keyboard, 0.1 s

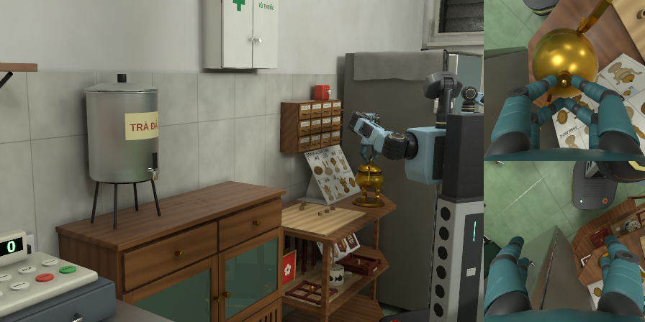R 1091 305 2487, 0 100 0, -93 0 -37, 112, tips 19 -66 131, 19 66 131, -19 66 131, -19 -66 131. L 672 443 2678, 0 100 -1, -99 0 -15, 15, tips 18 15 130, 19 -16 131, -19 -5 127, -19 5 127. Base. Camera 676, 0 17 99, 100 0 0

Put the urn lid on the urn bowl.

L> f3 x15
